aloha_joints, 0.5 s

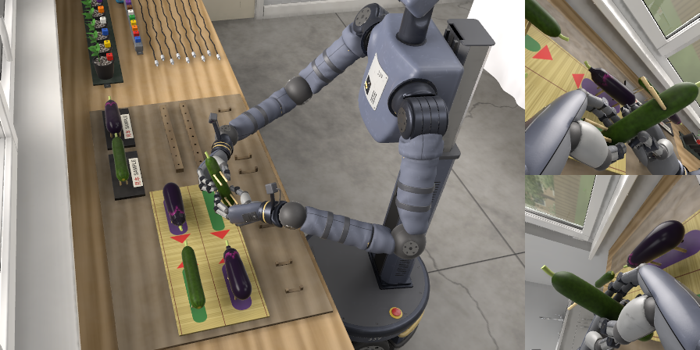R joints 35 9 -48 66 124 -37 16, 558 128 896, -31 93 19, 88 36 -31, 29, tips 15 24 125, 24 68 126, 6 68 125, -10 40 60, -21 40 55. L joints -2 25 -10 108 54 -32 68, 541 143 864, 35 -92 -17, -87 -39 30, 28, tips 15 -24 124, 24 -67 126, 6 -68 126, -10 -43 56, -22 -42 51. Torso joints 679. Base. Camera 653 1295 2042, -13 -71 -69, -99 12 6
[-0.039, 0.440, -0.174, 1.882, 0.936, -0.556, 1.191, 0.29, 0.015, -0.024, 0.124, 0.024, -0.067, 0.126, 0.006, -0.068, 0.126, -0.010, -0.043, 0.056, -0.022, -0.042, 0.051, 0.606, 0.165, -0.832, 1.145, 2.163, -0.644, 0.280, 0.30, 0.015, 0.024, 0.125, 0.024, 0.068, 0.126, 0.006, 0.068, 0.125, -0.010, 0.040, 0.060, -0.021, 0.040, 0.055, 0.679, 0.000, 0.000, 0.000]

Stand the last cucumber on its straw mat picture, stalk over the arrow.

[-0.045, 0.452, -0.168, 1.885, 0.952, -0.552, 1.187, 0.38, 0.014, -0.020, 0.124, 0.024, -0.072, 0.126, 0.006, -0.072, 0.126, -0.010, -0.042, 0.056, -0.021, -0.042, 0.051, 0.605, 0.166, -0.832, 1.147, 2.162, -0.643, 0.280, 0.15, 0.017, 0.042, 0.120, 0.023, 0.058, 0.123, 0.006, 0.060, 0.122, -0.010, 0.041, 0.057, -0.021, 0.040, 0.052, 0.679, 0.000, 0.000, 0.000]
